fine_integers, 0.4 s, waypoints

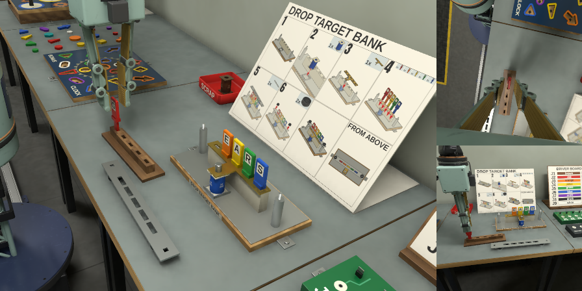R 318 -436 107, 0 0 -100, 100 8 0, 30. Base. Camera 81 -1218 506, 45 71 -54, 86 -51 6
31775,-43550,10685,-21249,-23090,1,2998,0,0,0

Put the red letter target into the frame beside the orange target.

31775,-43550,10085,-21265,-23112,13,3002,5,-46,-1
